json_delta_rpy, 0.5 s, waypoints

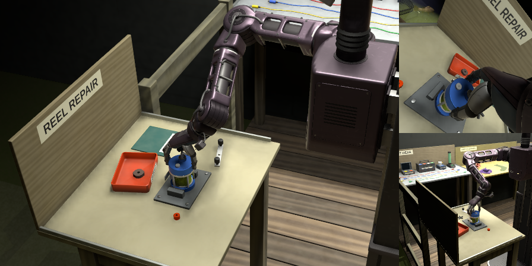R 472 -1 89, 0 0 -100, 100 1 0, 63, tips 13 3 105, 20 79 106, 5 79 105, -9 36 47, -18 35 43. Base. Camera -99 1067 1075, 35 -73 -59, -92 -39 -6

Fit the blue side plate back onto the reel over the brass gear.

{"arm": {"position": {"x": 0.1, "y": 0.1, "z": 11.8}, "rotation": {"roll": 0.1, "pitch": 0.3, "yaw": -0.3}, "grip": 0.90, "thumb": {"thumb_x": -0.2, "thumb_y": -4.7, "thumb_z": -0.1}, "index": {"index_x": 0.4, "index_y": 2.0, "index_z": 0.0}, "middle": {"middle_x": 0.0, "middle_y": 4.4, "middle_z": 0.1}, "ring": {"ring_x": -0.1, "ring_y": -0.9, "ring_z": 3.9}, "little": {"little_x": 0.2, "little_y": -1.0, "little_z": 3.5}}, "base": {"forward": 0.6, "left": 0.0, "turn_left": 0.0}}
